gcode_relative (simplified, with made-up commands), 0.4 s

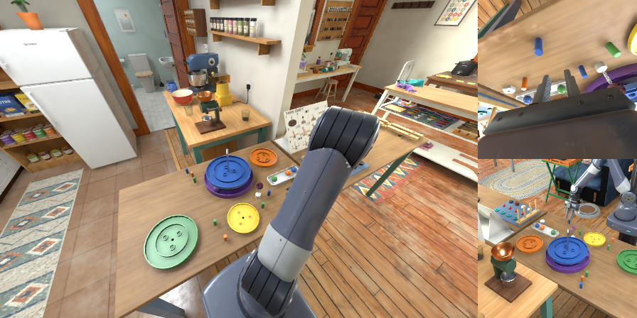R 300 -351 84, 42 -3 -91, 10 99 1, 29. Base. Head -30 42. Camera 13 111 749, 65 -37 -67, -49 -87 0

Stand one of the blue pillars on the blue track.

G91 G1 X-43.5 Y-14.2 Z-13.9 A-0.8 B-4.7 C3.1 S28.8
